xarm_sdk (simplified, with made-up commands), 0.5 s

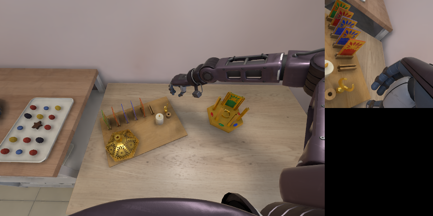R 521 -65 151, 6 3 -100, 49 87 5, 16, tips 13 25 105, 19 54 105, 5 53 105, -8 33 56, -18 33 49. Base. Head 0 56. Camera 122 -2 627, 56 0 -83, 0 -100 0
arm.set_servo_cartesian([521.2, -65.4, 151.2, 177.1, 2.1, 150.2])
arm.set_gripper_position(166)
arm.move_thumb(12.7, 25.1, 104.8)
arm.move_index(19.5, 53.5, 104.9)
arm.move_middle(5.4, 53.2, 105.1)
arm.move_ring(-8.5, 33.5, 55.6)
arm.move_little(-18.3, 33.4, 49.3)
base.move(0.0, 0.0, 0.0)
head.move(0.0, 55.9)

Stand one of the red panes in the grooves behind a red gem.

arm.set_servo_cartesian([515.1, 5.0, 149.6, 176.9, 1.1, 171.6])
arm.move_thumb(12.7, 24.6, 104.8)
arm.move_index(19.5, 53.6, 104.9)
arm.move_middle(5.4, 53.6, 105.1)
arm.move_ring(-8.5, 33.4, 55.6)
arm.move_little(-18.3, 33.5, 48.9)
base.move(0.1, -0.1, 0.0)
